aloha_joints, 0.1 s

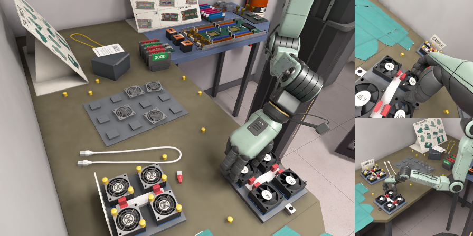R joints -38 -2 111 -25 -82 42, 484 221 47, -1 0 -100, 99 -13 -1, 66, tips 20 13 149, 31 98 150, 8 98 150, -13 49 78. Torso joints 745. Base. Camera 889 398 594, -48 -55 -69, -79 61 5
[-0.656, -0.042, 1.946, -0.436, -1.437, 0.738, 0.58, 0.020, 0.013, 0.149, 0.031, 0.098, 0.150, 0.008, 0.098, 0.150, -0.013, 0.049, 0.078, 0.745, 0.000, 0.000, 0.000]

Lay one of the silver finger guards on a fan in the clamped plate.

[-0.656, -0.027, 2.000, -0.433, -1.498, 0.710, 0.58, 0.020, 0.013, 0.149, 0.031, 0.099, 0.150, 0.008, 0.099, 0.150, -0.013, 0.048, 0.080, 0.745, 0.000, 0.000, 0.000]
